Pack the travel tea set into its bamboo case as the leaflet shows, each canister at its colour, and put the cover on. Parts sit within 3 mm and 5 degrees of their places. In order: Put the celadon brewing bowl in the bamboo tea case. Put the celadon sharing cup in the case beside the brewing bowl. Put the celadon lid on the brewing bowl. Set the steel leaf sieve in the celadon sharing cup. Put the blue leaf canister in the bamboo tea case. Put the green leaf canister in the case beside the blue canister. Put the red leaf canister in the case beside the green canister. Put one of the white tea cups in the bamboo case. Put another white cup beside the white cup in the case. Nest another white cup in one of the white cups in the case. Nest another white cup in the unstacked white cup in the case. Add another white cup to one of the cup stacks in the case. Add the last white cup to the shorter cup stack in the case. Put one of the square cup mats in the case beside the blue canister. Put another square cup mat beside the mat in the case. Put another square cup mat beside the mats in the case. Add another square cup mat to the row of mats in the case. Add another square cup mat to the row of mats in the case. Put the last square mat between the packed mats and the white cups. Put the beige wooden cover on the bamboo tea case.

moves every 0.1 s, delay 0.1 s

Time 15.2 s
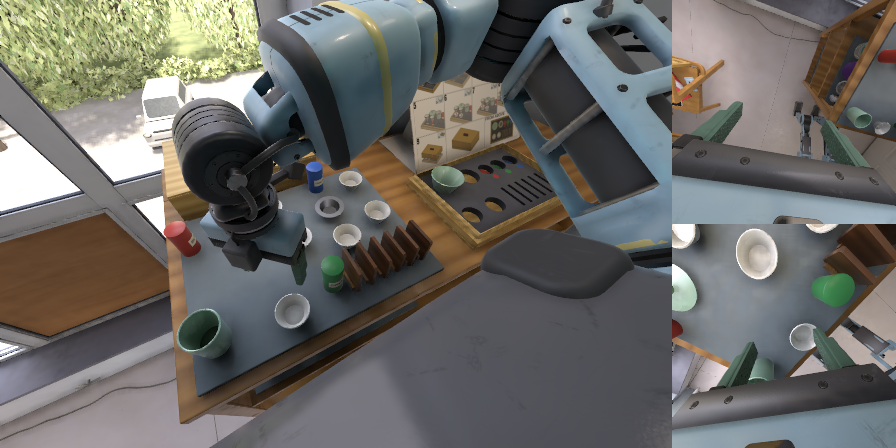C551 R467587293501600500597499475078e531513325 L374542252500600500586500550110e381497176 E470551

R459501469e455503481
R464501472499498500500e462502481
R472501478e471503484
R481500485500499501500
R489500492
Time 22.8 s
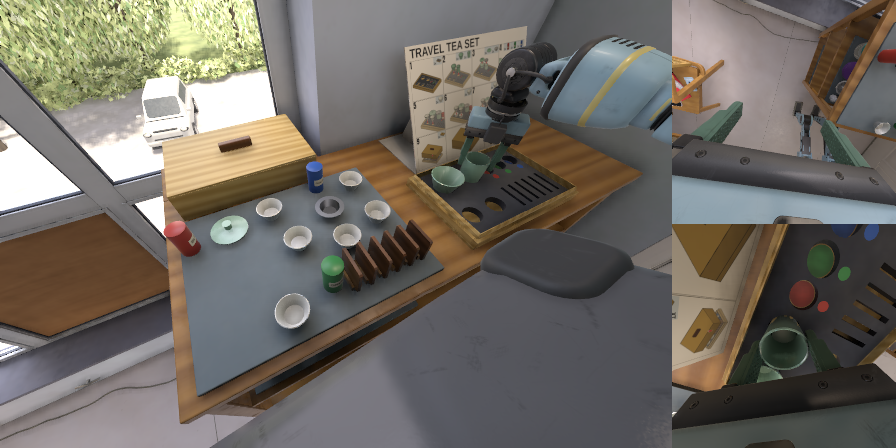C551 R582598379500600500592500461058e618539310 L374542252500600500586500550110e381497176 E470551

hold
hold
R500500500500500500510
hold
hold
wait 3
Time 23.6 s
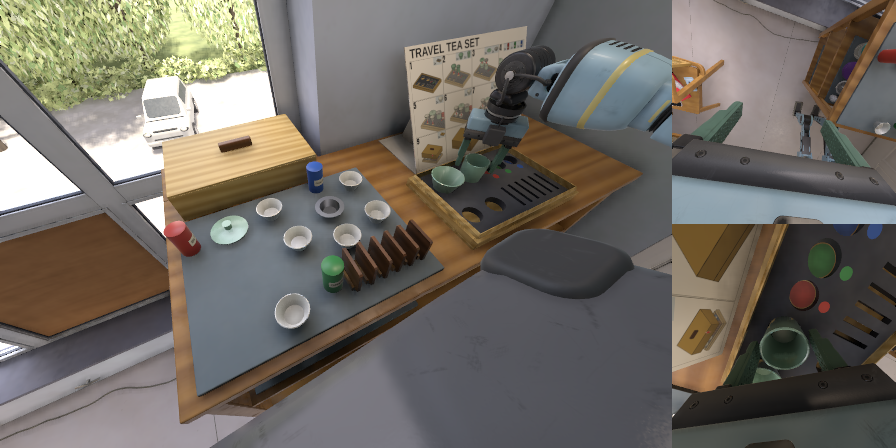C551 R582598379500600500592500461068e618539310 L374542252500600500586500550110e381497176 E470551

R500493500
R500481500e500494499
R493469498e498490499
R482461495
R469465491500500500472
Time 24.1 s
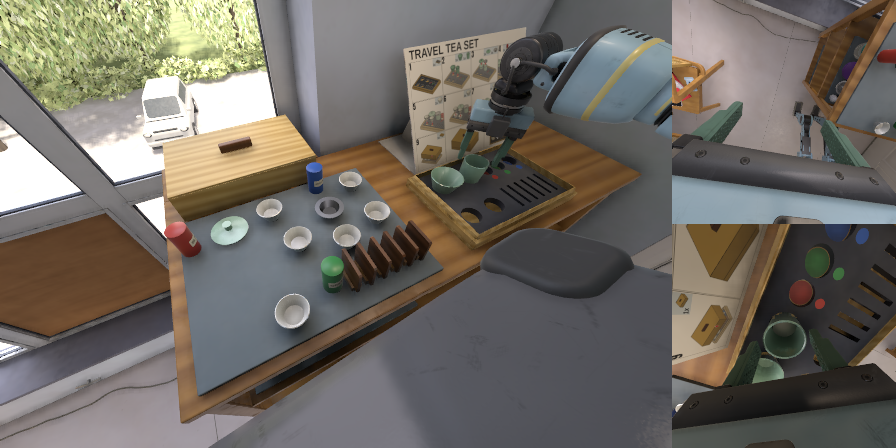C551 R580589379500600500592500461068e617536311 L374543252500600500586500550110e381497176 E470551

R457476488
R450489486
R446498484e482488514
R446503484
R447505484
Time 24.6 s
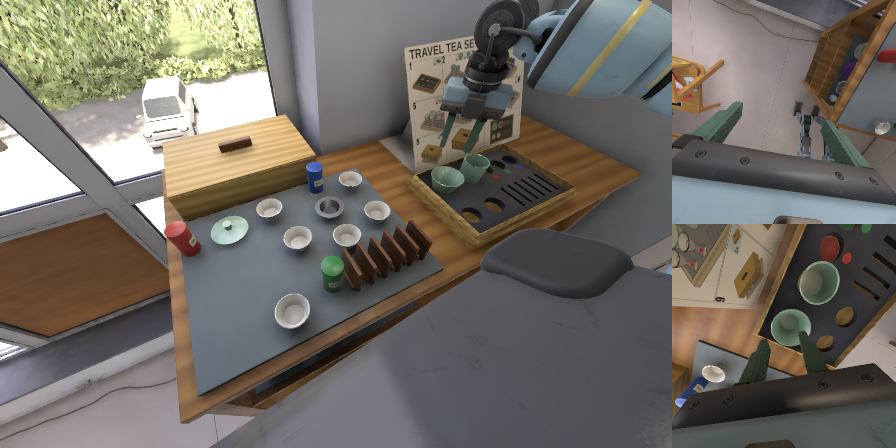C551 R555580371500600500592500461040e609530317 L374543252500600500586500550110e381497176 E470551

R447508484
R446508484
R447508484e468490517
R448508484e466490516
R447507484e464492515
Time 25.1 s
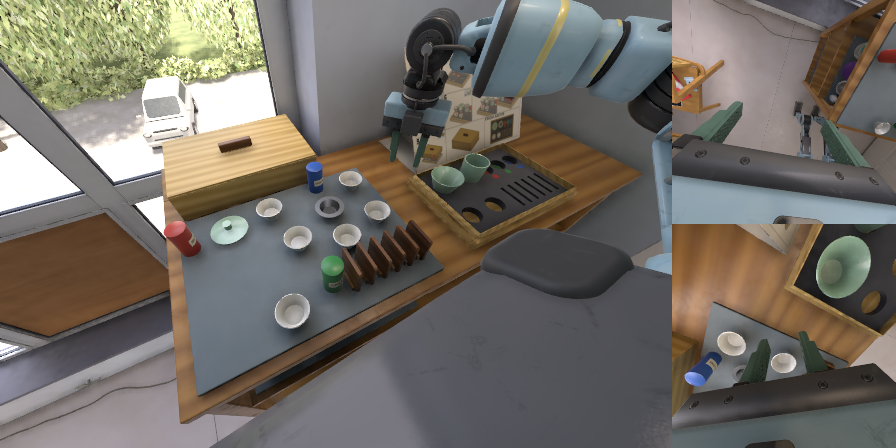C551 R527584362501600500592499461040e593526326 L374543252500600500586500550110e381497176 E470551

R447508484e462495514
R446508485e458496513
R447507485e456497511
R447507484e454499509
R447508484e453499506
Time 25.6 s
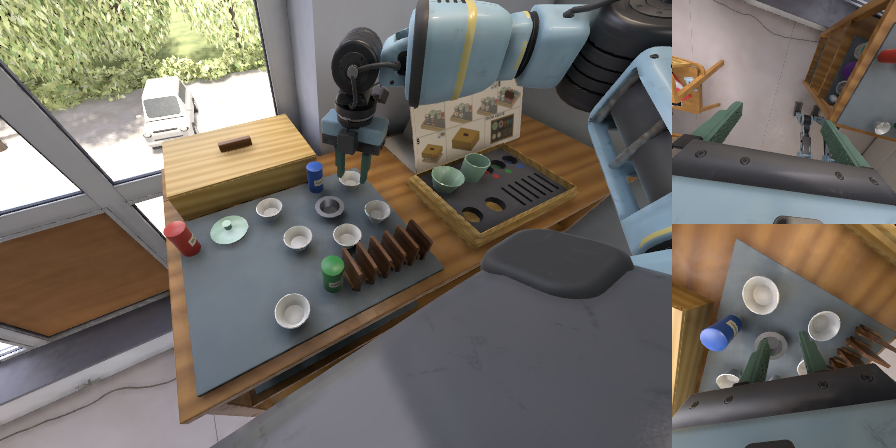C551 R498588353501600500592499461040e569524333 L374542252500600500586500550110e381497176 E470551

R447508484
R448508484
R447507484
R447508485
R446508484
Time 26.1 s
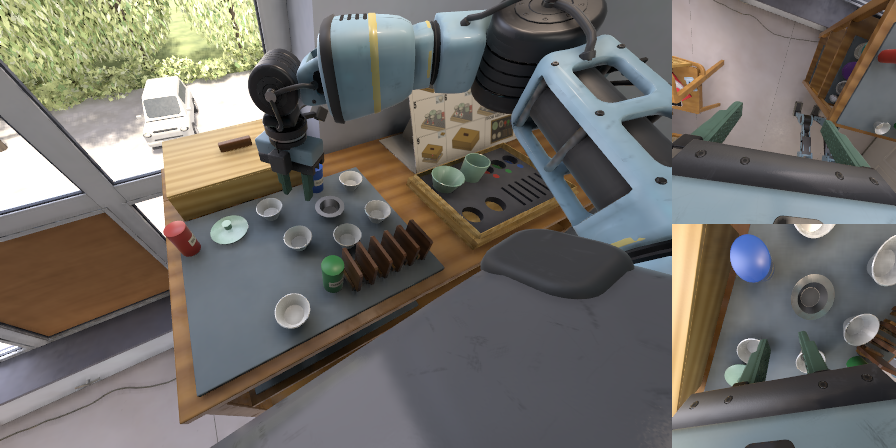C551 R469592344501600499592499461040e542526332 L374542252500600500586500550110e381497176 E470551

R447508484e448505486
R449508485e450507484
R452506486
R462505489
R473505492
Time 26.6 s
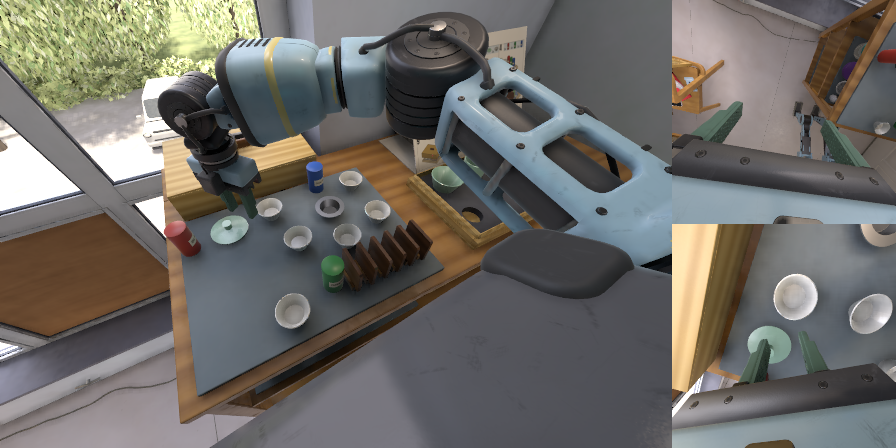C551 R442597335501600499592499461040e516531323 L374542252500600500586500550110e381497176 E470551

R485503496
R493501499
R498500500
hold
hold
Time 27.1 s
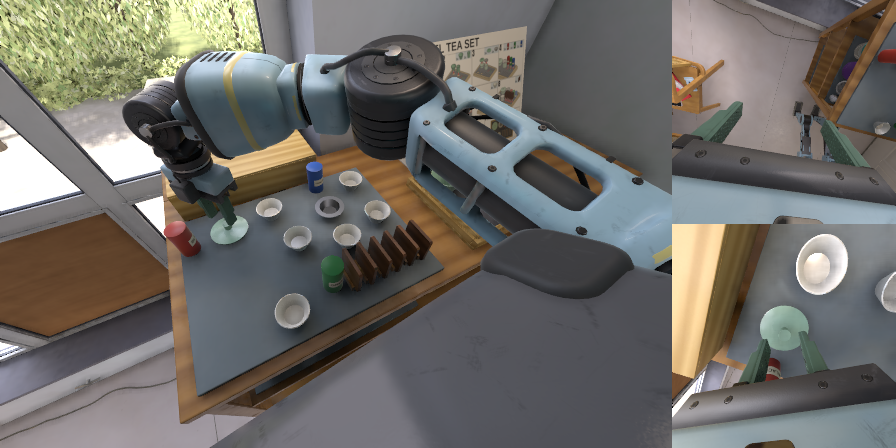C551 R436598333500600500592500461040e511533321 L374542252500600500586500550110e381497176 E470551

hold
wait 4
R501507501
R502514502
R502517501
R500514500
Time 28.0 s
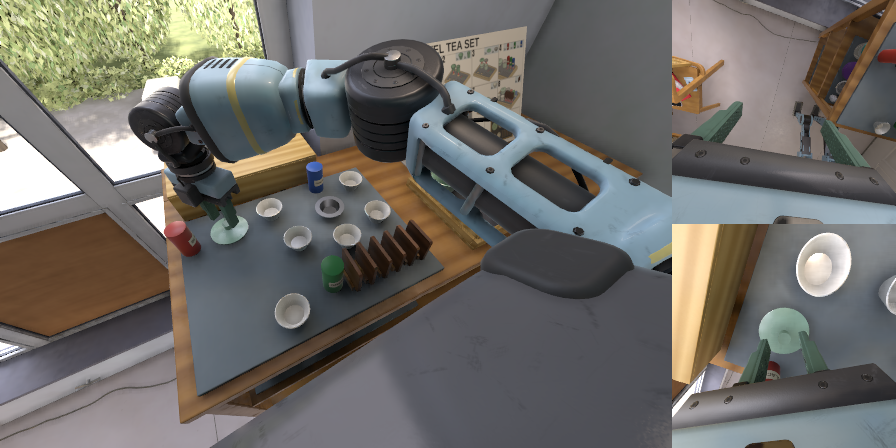C551 R436601334500600500592500461040e512535321 L374542252500600500586500550110e381497176 E470551

R500508500
hold
hold
R500500500500500500460
hold
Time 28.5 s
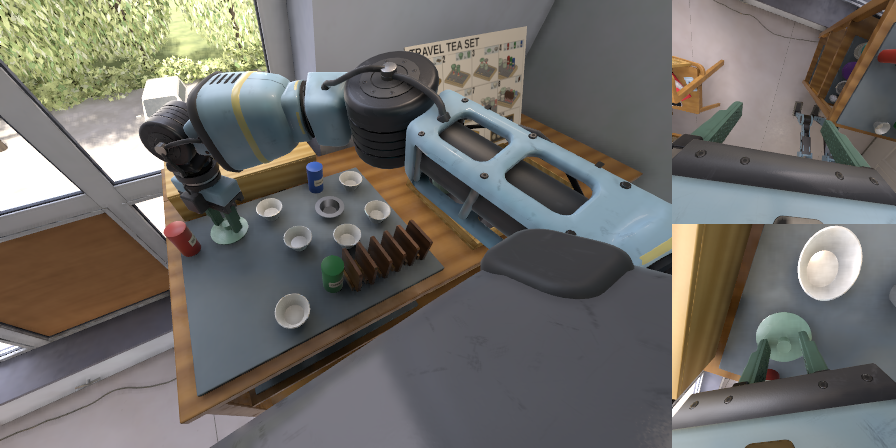C551 R436604334500600500592500461040e512536321 L374542252500600500586500550110e381497176 E470551

hold
hold
R500498500
R501488500
R505476501
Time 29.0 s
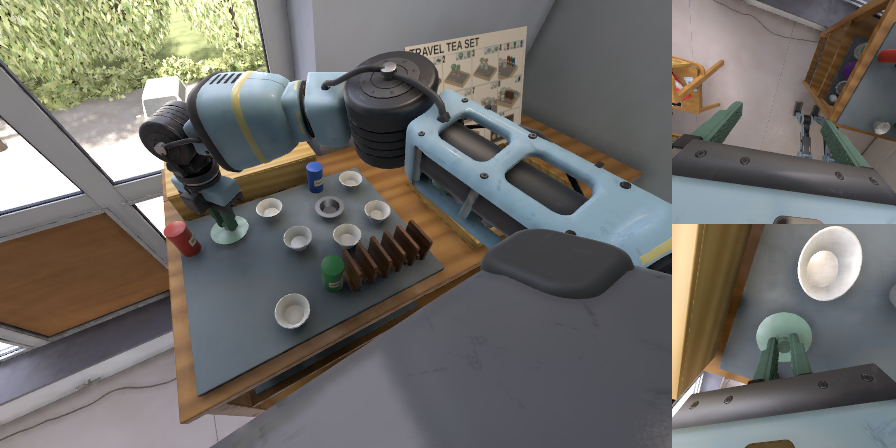C551 R436604334500600500592500461017e512535321 L374542252500600500586500550110e381497176 E470551

R520471506
R536474510
R547483513500500500500e548481519
R552491514e550485517
R554496514
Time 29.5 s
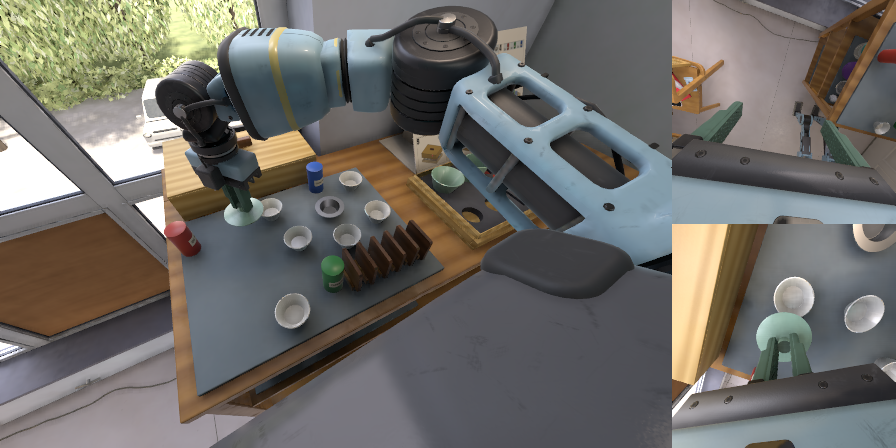C551 R453592339500600501592501461017e532526330 L374543252500600500586500550110e381497176 E470551

R553499513
R553498514
R554499515
R554499515e551498501
R554499514e549499498
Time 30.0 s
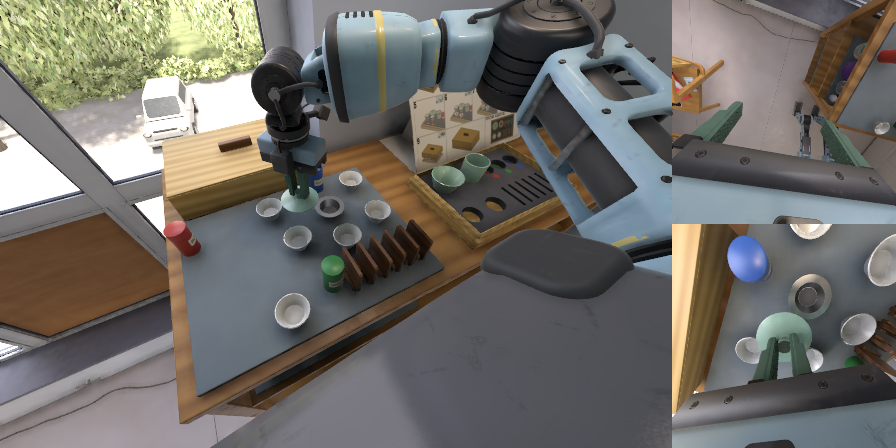C551 R482590347500600500592500461017e560524334 L374542252500600500586500550110e381497176 E470551

R553498514e548501495
R553499514e548502492
R552498514
R553498514
R554499514
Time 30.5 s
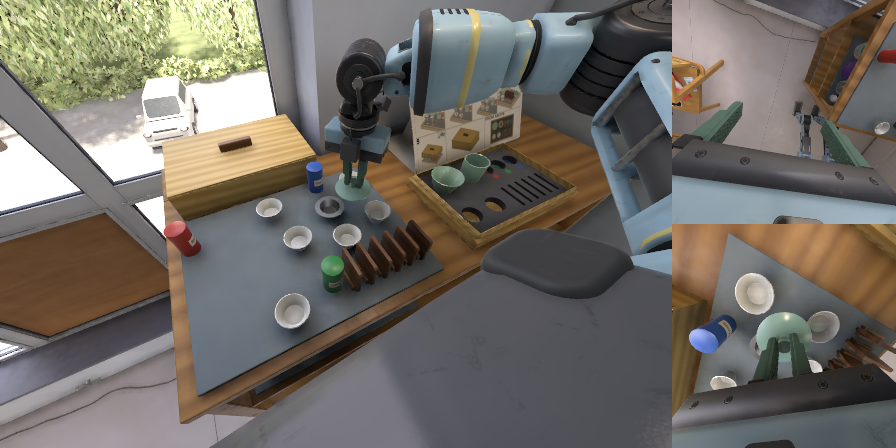C551 R510590355500600500592500461017e586527329 L374542252500600500586500550110e381497176 E470551

R553499514
R553499514e537507482
R553498514e534506481
R553498514
R552498514
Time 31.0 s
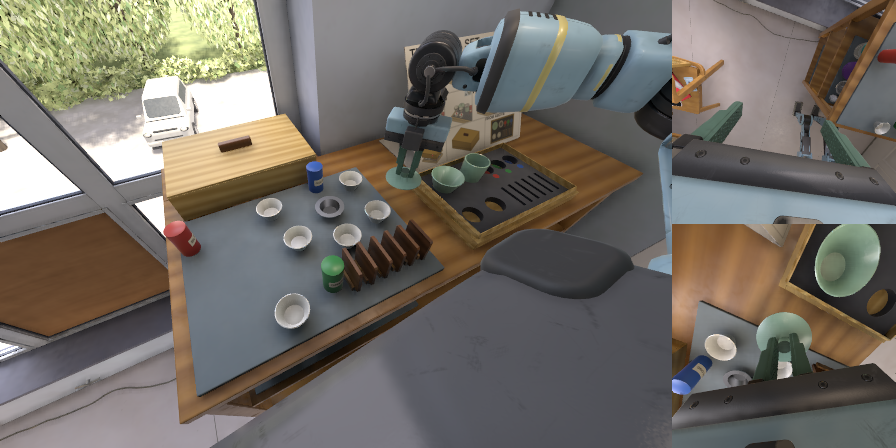C551 R539589363500600500592501461017e606531319 L374542252500600500586500550110e381497176 E470551

R548499513
R542499512
R531499509
R520500505
R510500503
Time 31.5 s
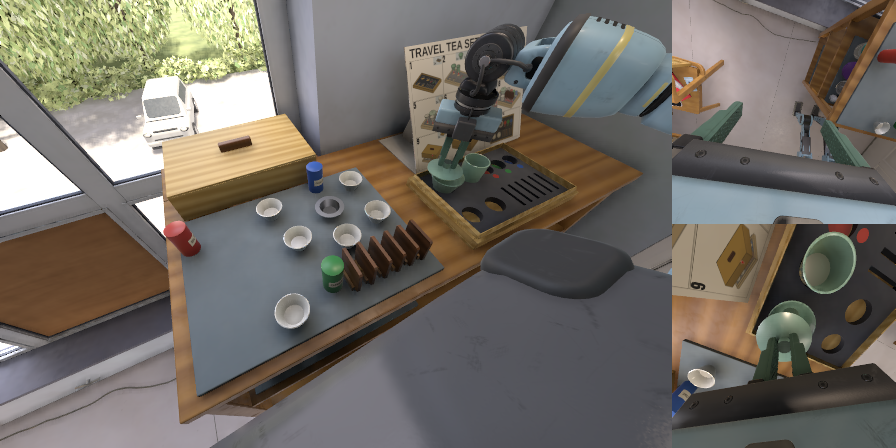C551 R561589369500600500592500461017e615536313 L374542252500600500586500550110e381497176 E470551

hold
hold
R500500500
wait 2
R500501499
R501504499
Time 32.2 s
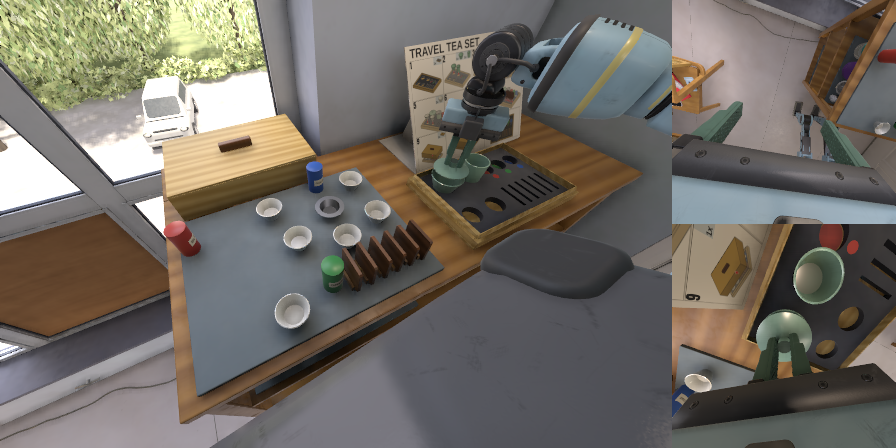C551 R563589369500600500592500461017e616536312 L374542252500600500586500550110e381497176 E470551

R501507500
R500509500
R500509500
R500508500
R500505500
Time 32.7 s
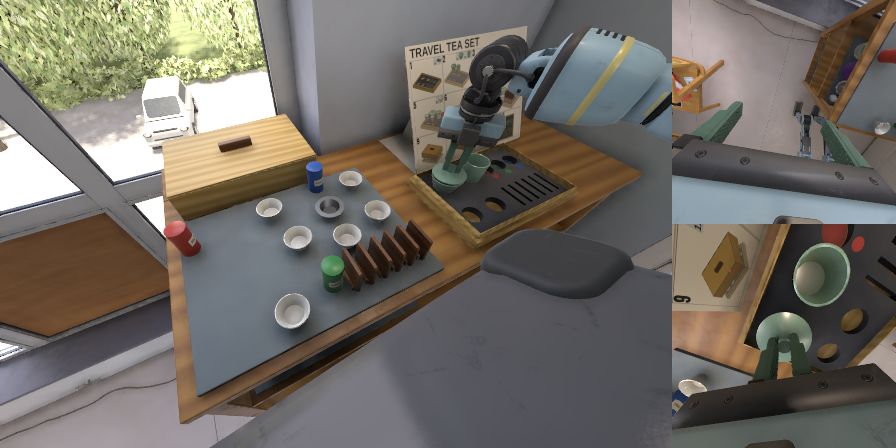C551 R563593369500600500592500461017e616537312 L374542252500600500586500550110e381497176 E470551

hold
hold
hold
R500500499499500500511
hold
R500500500500500500500
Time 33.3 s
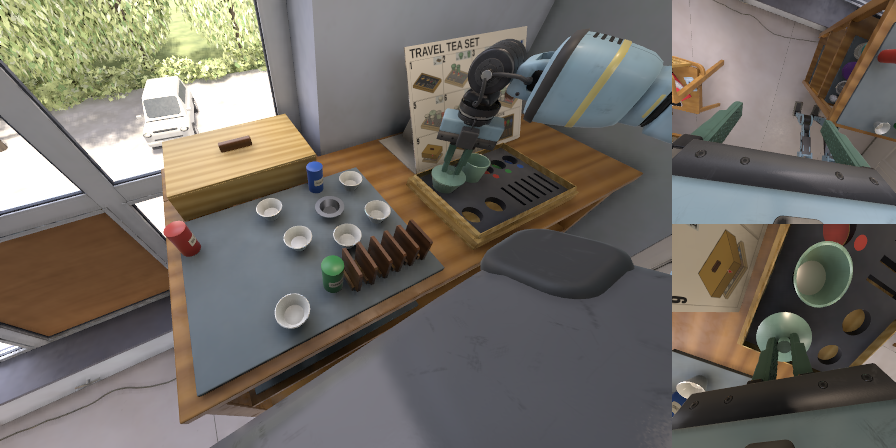C551 R563594369500600500592500461028e616537312 L374542252500600500586500550110e381497176 E470551

hold
R499494500
R497483499
R487475497500500500540e494489504
R473472493500500500540
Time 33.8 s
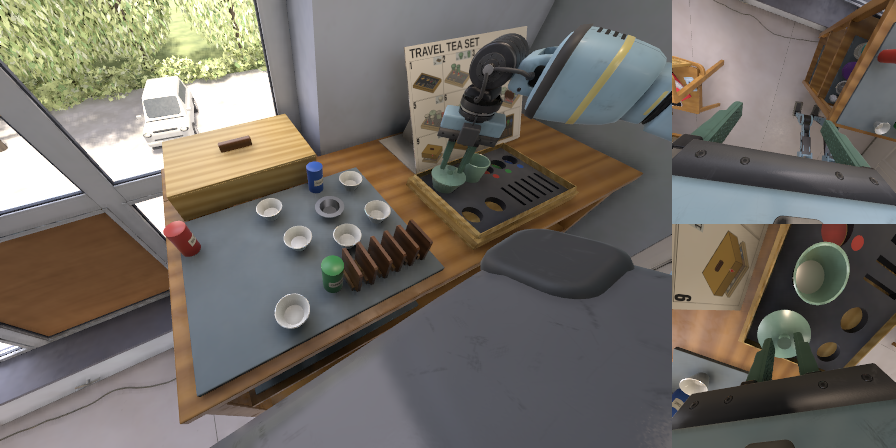C551 R562589369500600500592500461028e615535313 L374542252500600500586500550110e381497176 E470551

R461478490500500500540
R454491488500500500538
R450502487
R451509487e473489517
R451512487
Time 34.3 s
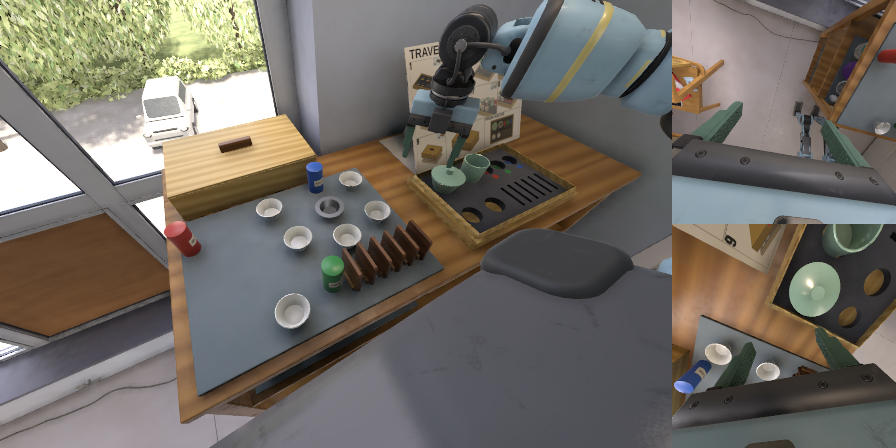C551 R539583362500600500592500461085e603529321 L374543252500600500586500550110e381497176 E470551

R452514487
R452516487
R452517487
R452516487e462496514
R453516487
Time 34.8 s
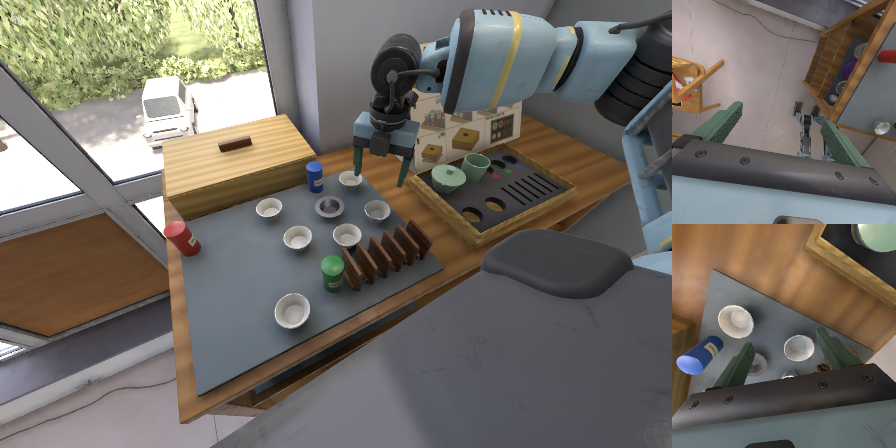C551 R513591355500600500592500461085e583527330 L374542252500600500586500550110e381497176 E470551

R456515488
R461515489
R470510492
R481506495
R490504497
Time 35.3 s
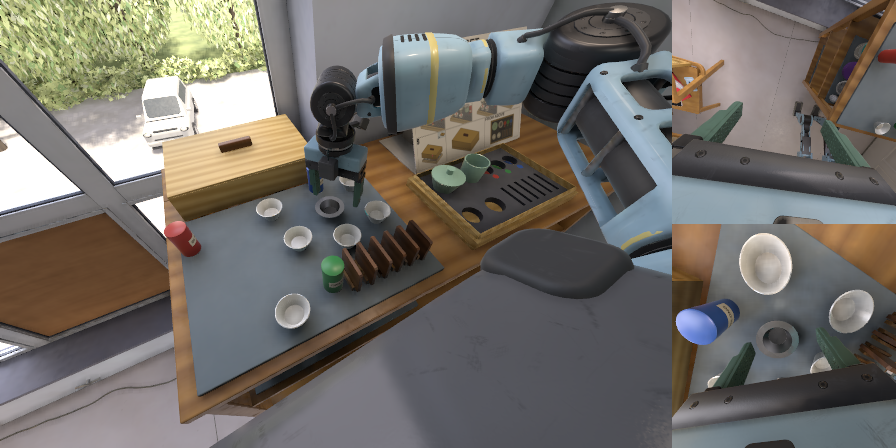C551 R493599349500600500592500461085e567529334 L374543252500600500586500550110e381497176 E470551

R496502499
R499500500
hold
hold
hold
R501507501
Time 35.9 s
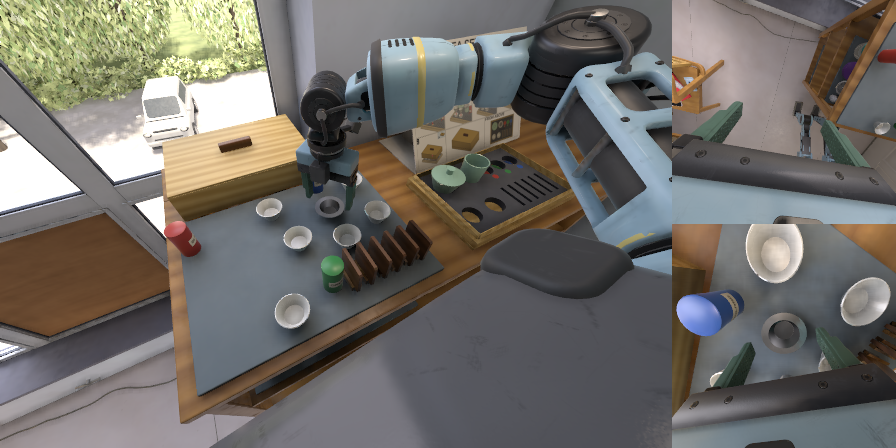C551 R491599349500600500592500461085e566529334 L374543252500600500586500550110e381497176 E470551

R501515501
R501517501
R500514500500499500500e497504502
R500509500e497501501
hold
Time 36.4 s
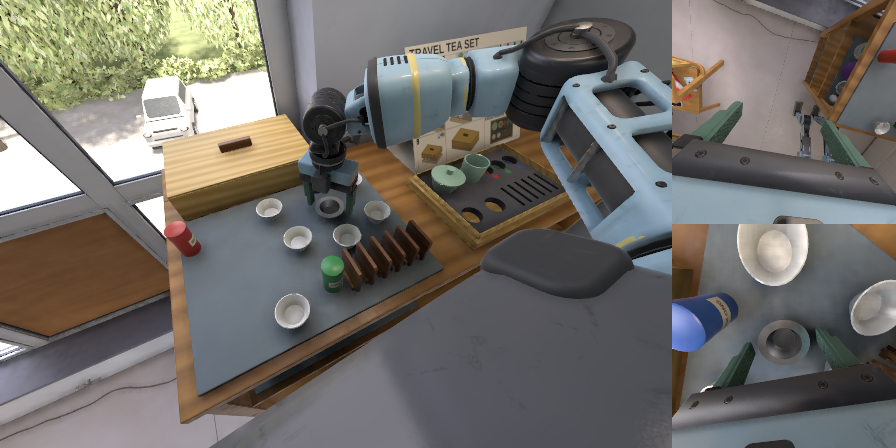C551 R491607349500600500592500462085e565532335 L374543252500600500586500550110e381497176 E470551

hold
R500499500500500500460
R500500500500500500460
R500500500500500500460
R500500500500500500460
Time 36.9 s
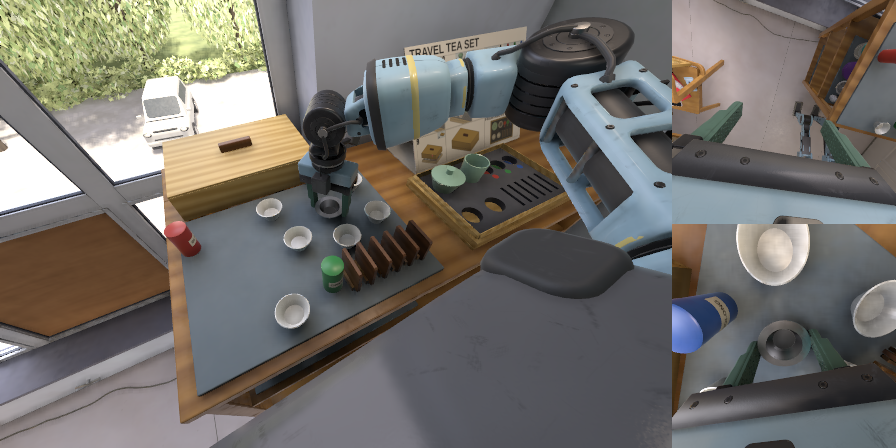C551 R491607349500600500592500462065e565532335 L374543252500600500586500550110e381497176 E470551

R501498500500500500490
R503487501500500500490
R506475502500500500490
R517466506
R531464510
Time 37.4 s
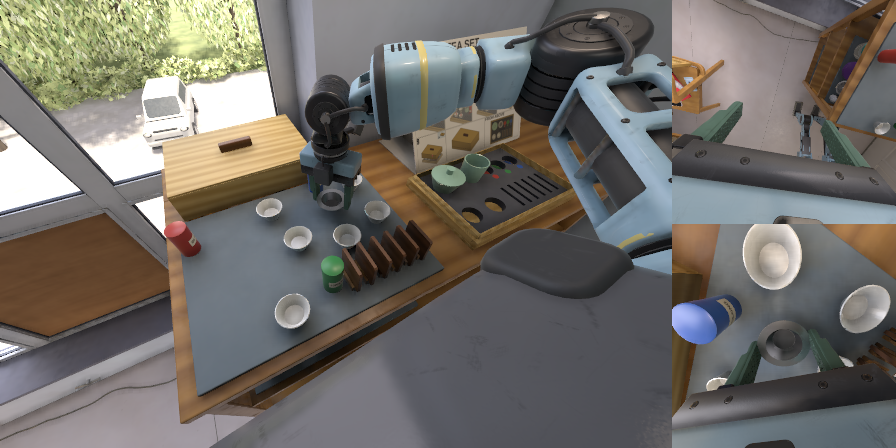C551 R495597350500600500592500462064e569528334 L374543252500600500586500550110e381497176 E470551

R542469513e538490490
R547478515e540494488
R551486516e542499486
R553491517500501499500
R553495517
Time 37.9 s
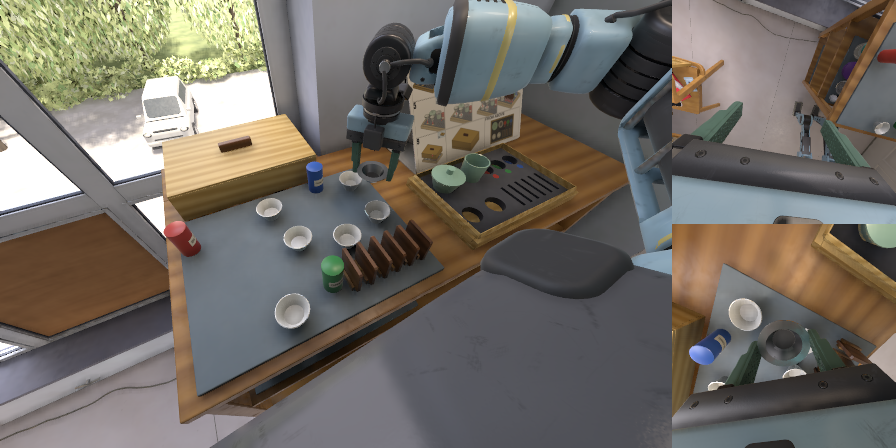C551 R521586359500600500592500462064e591526327 L374542252500600500586500550110e381497176 E470551

R553498517
R553500517
R553501517
R553501516e526509483
R553502516e523507483
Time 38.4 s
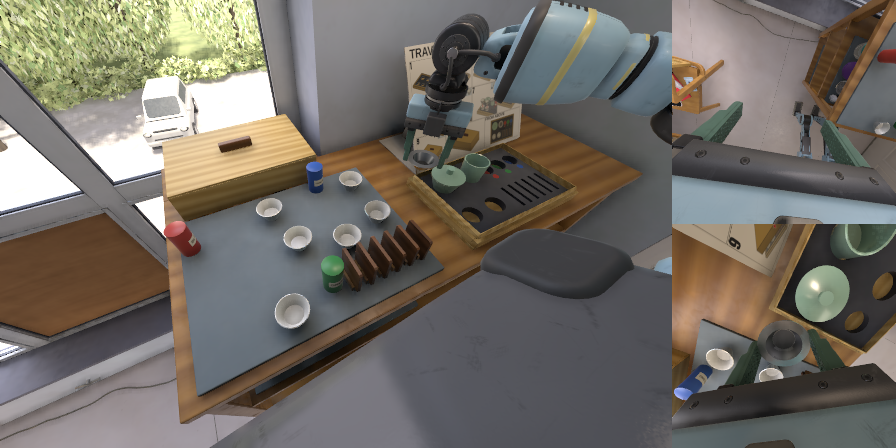C551 R549586368500600500592500461064e609532318 L374543252500600500586500550110e381497176 E470551

R554502517e520507484
R553502517
R549501516
R544502514
R533501510
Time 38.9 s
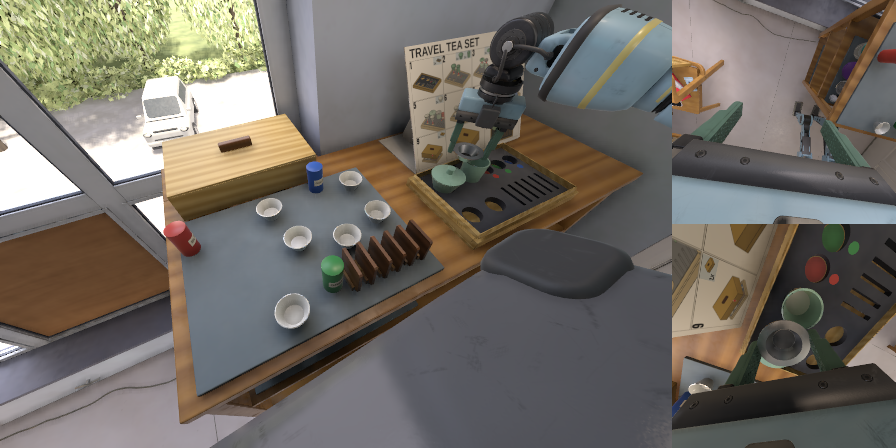C551 R576586377500600500592500461064e617536311 L374542252500600500586500550110e381497176 E470551

R521500507
R510500503
R503500501
R501500500
hold
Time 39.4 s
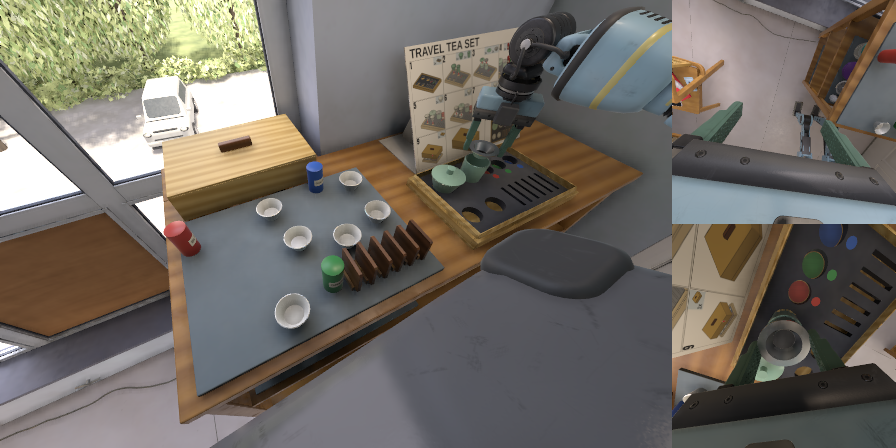C551 R583586379500600500592500461064e618537310 L374542252500600500586500550110e381497176 E470551

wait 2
R500502501
R500505501
R500508500
R500510500
R500511500
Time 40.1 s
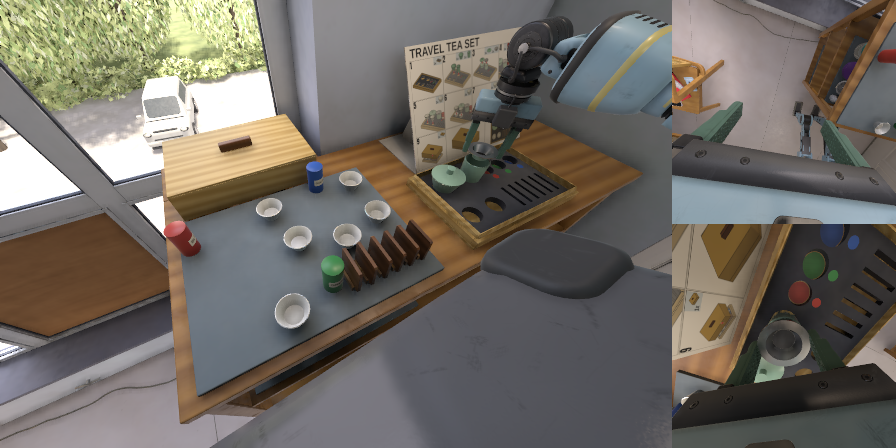C551 R583589379500600500592500461064e618537310 L374542252500600500586500550110e381497176 E470551

R500511500
R500511500
R501510500
hold
R500502500
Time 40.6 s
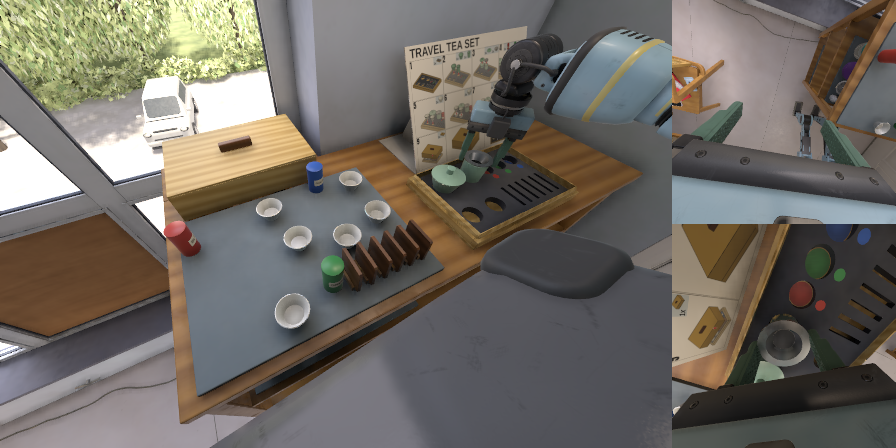C551 R583595379500600500592500461064e618538310 L374542252500600500586500550110e381497176 E470551

hold
hold
R500500500500500500512
hold
hold
hold
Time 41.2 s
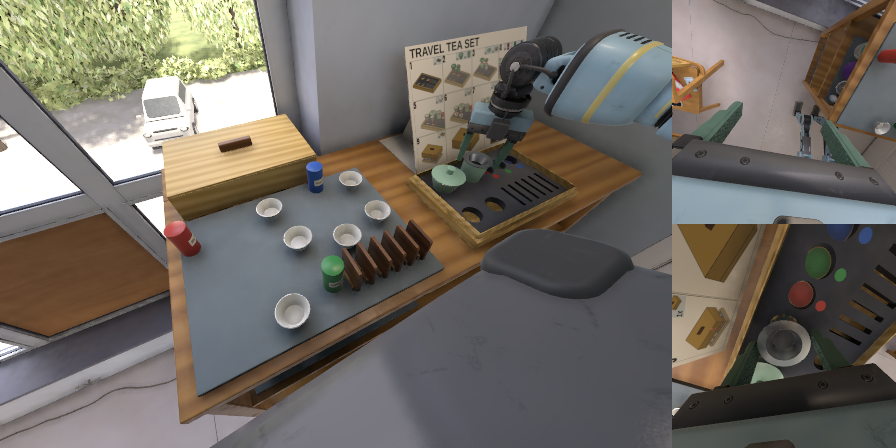C551 R583595379500600500592500461076e618538310 L374542252500600500586500550110e381497176 E470551

R499494500
R498483500
R488475499500499500481
R473474498e489486509
R459480497500498500500e485485513
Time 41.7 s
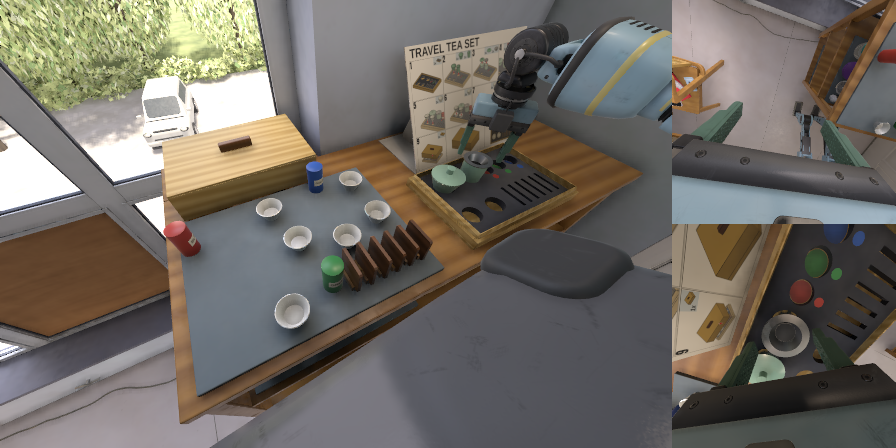C551 R579587379500600500592500462069e616535312 L374542252500600500586500550110e381497176 E470551

R451490496500497500500
R448499495499497500500
R447501495500498500500
R447502495500498500500
R448502495500497500500
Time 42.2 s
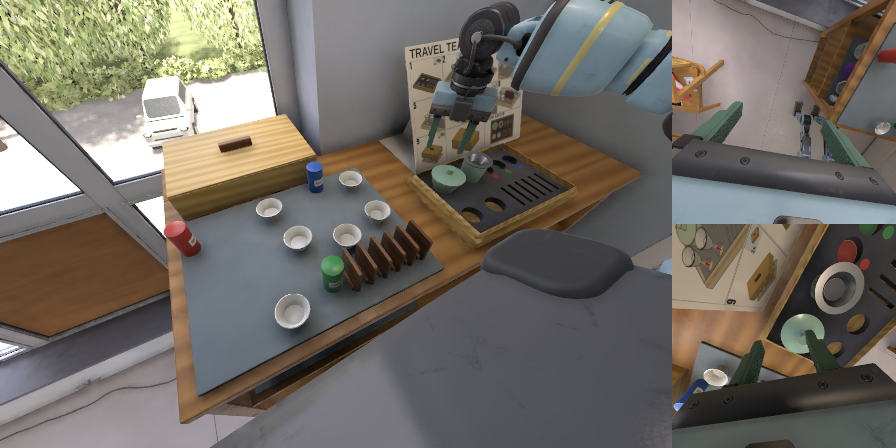C551 R552584376501600500594500466057e604530321 L374542252500600500586500550110e381497176 E470551

R448502496500497501500e469491517
R448502496500497501500e466489516
R448502496
R448502495500498500500
R448502495500497500500
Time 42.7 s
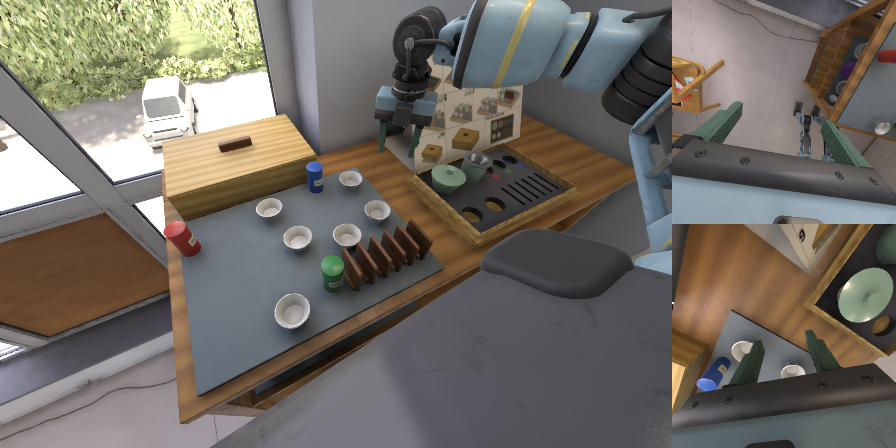C551 R524585373500600500595500470057e585526330 L374542252500600500586500550110e381497176 E470551

R447502495500497501500
R448502495500497501500
R447502496500497500500e454497506
R450502496500497500500e456497503
R457502496
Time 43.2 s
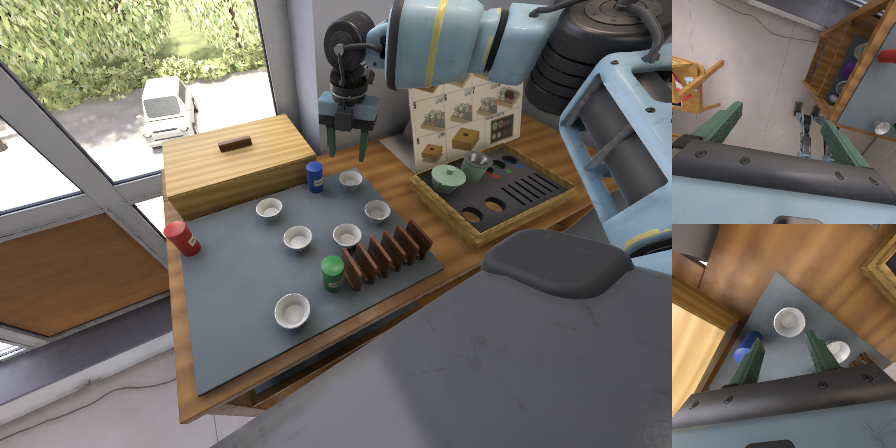C551 R495586370500600500597499476057e561525334 L374542252500600500586500550110e381497176 E470551

R467501497501499500500
R478500498501499500500
R488500499500499501500
R495501500
hold
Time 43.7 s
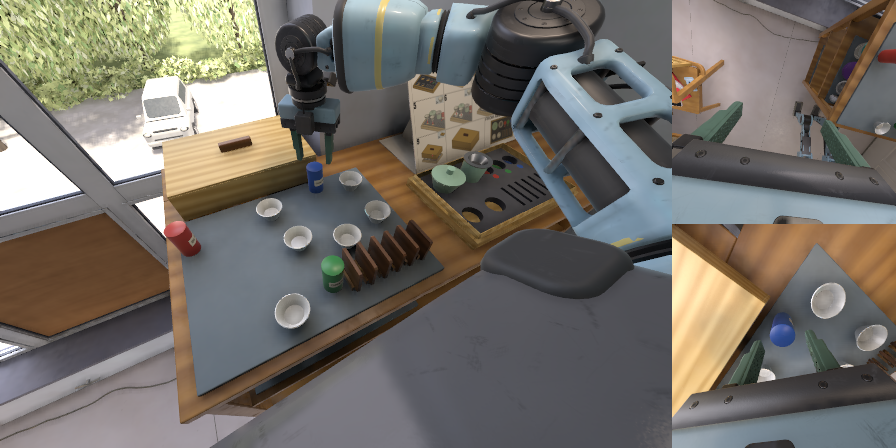C551 R482586369500600500598500478057e551526334 L374542252500600500586500550110e381497176 E470551

R500500500
hold
hold
R501508501
R501516501
R501519501
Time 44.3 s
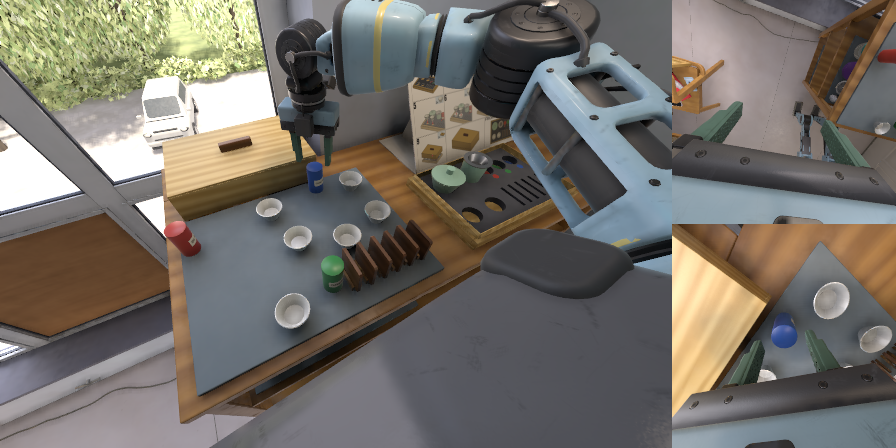C551 R482590369500600500598500478057e551528334 L374542252500600500586500550110e381497176 E470551

R500518501
R500517500
R500515499
R500509499
R500503500
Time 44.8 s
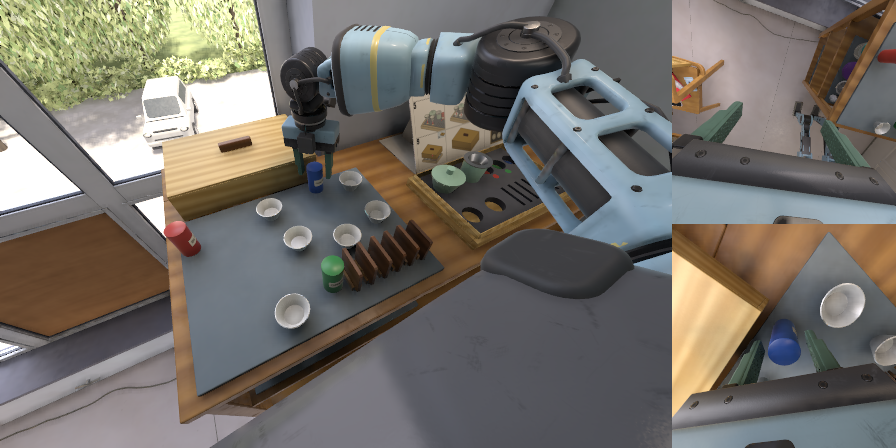C551 R482598369500600500597500478057e550532335 L374542252500600500586500550110e381497176 E470551

hold
R500500500500500500460
R500500500500500500460
R500500500500500500460
R500500500500500500462
hold
